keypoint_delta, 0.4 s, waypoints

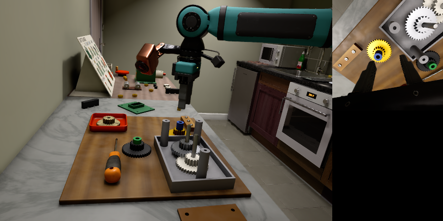R 73 195 669, 0 100 -1, -34 -1 -94, 47. Camera 334, 3 32 95, 100 -9 0

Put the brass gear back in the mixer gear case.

R498551532500500502500501501
